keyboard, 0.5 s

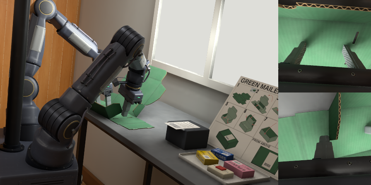R 3 492 1832, -15 97 19, -58 -24 78, 0. L -96 508 1967, 17 98 12, -57 0 82, 80. Base. Camera 524, 3 21 98, 99 -13 0

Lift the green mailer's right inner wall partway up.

R> d74 r2 s82 k9 q4 l7
